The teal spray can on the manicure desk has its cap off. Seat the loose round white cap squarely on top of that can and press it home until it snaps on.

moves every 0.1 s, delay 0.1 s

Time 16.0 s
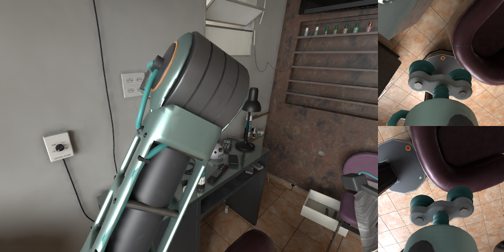C522 R577581293497600509580497560040e589515216 L495576375505600502593496465040e504510303

hold
L500505503502499499500
L499513507505497498500
L498524512509495496500
L497532517512493494500
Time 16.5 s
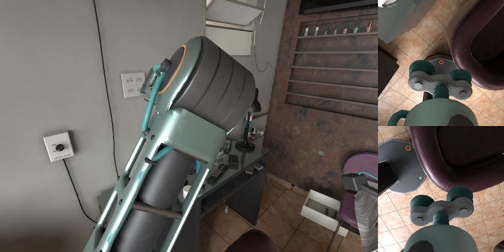C522 R577581293497600509580497560040e589515217 L495581378508599509595496468040e507512304

L496537521514492493500
L495539522516492493500
L495541522516491493500
L495541522516491492500
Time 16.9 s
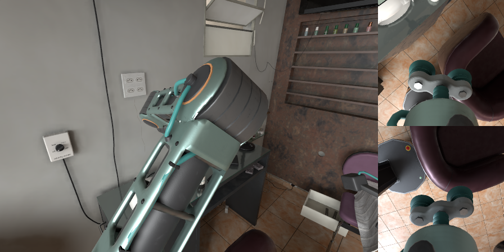C522 R577581293497600509580497560040e589515216 L493596386515595528597492477040e512516307

L496541522516491492500
L496540522517491493500
L496541522516492493500
L496541521516492492500
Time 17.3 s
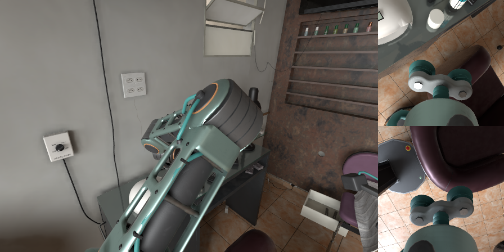C522 R577581293497599509580497560040e589515216 L491615397519582554598485488040e515527320

L495541521516491492500
L495541522516491492500e510540530
L496539521516491493500e510543527
L497536519515492493500e510542522
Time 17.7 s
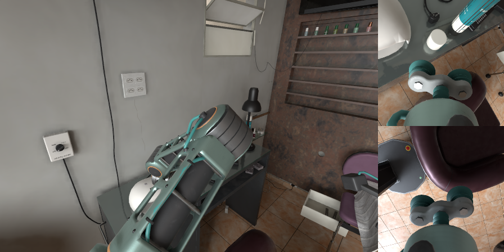C522 R577581293497599510580497560040e589515216 L489630405520568571597477495040e517538330

L498529515512494494500
L499521510509496496500
L500512506505497497500
L500505502
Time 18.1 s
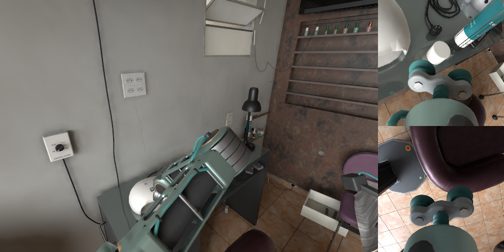C522 R577581293497600509580497560040e589515216 L488642411518554582595470499040e520554338

hold
hold
L500502503497499500500
L501504506493497500500
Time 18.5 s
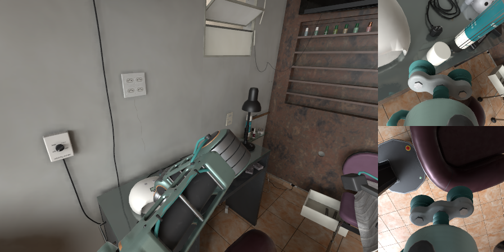C522 R577581293497600509580497560040e589515217 L488643411517556581595470500040e520554338

L502505510489495500500
L502506512486494500500
L502507513484493500500
L503508513483493500500
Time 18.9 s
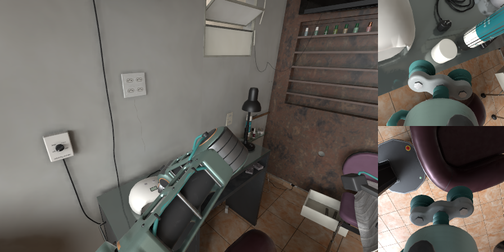C522 R577581293497600509580497560040e589515216 L489645416512568573595470512040e519553339

L503508513482493500500
L503508514482493500500
L503508514483493500500
L503508513483494500500
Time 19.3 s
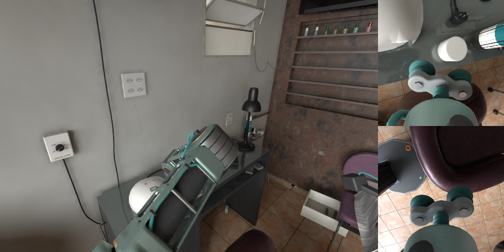C522 R577581293497599509580497560040e589515216 L491649422505586551592476531040e513553343

L503508513483493500500
L503508514482493500500
L503508514482493500500
L502508513483494500460
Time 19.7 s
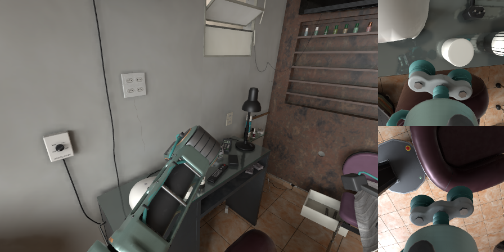C522 R577581293497599510580497560040e589515216 L492652428502595531589484543040e506557349

L503509513483494500500
L503510512484494500500
L501515511487494500500
L500520508490496500500
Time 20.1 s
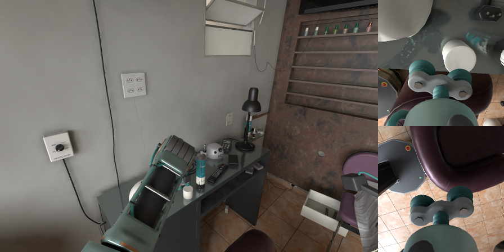C522 R577581293497599510580497560040e589515216 L493657433500600505584498554000e487572361

L500519504495498500500
L500515502
L501511500
L501509499
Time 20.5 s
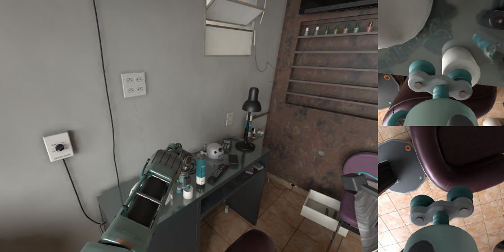C522 R577581293497600509580497560040e589515216 L493664435500600500583500556000e482583363

L500505500
hold
L500501500
hold
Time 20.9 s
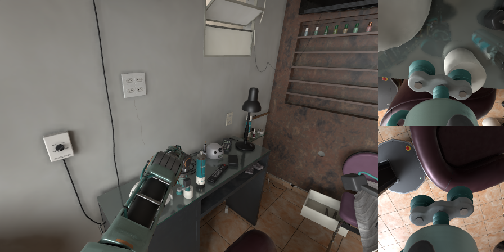C522 R577581293497600509580497560040e589515216 L493666435501600501583498556000e482583363

hold
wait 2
L500500498
L500501498
hold
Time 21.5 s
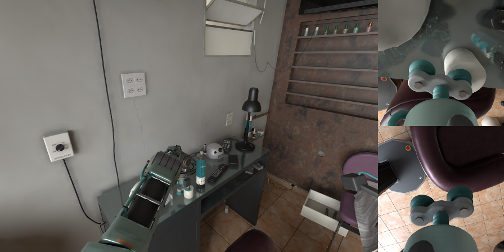C522 R577581293497600509580497560040e589515216 L493666435502600502583498556000e482583363

hold
hold
L500491499498499502500
L500481499
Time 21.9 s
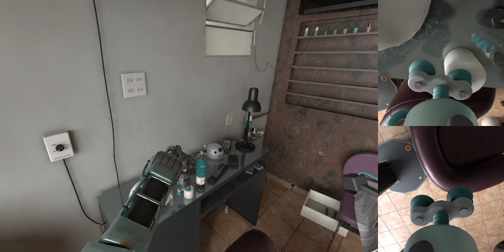C522 R577581293497600509580497560040e589515217 L493666435502600501583498556000e482583363

L501468498499497502500
L502458498499494502500
L504451497498490502500
L505449497498486502500
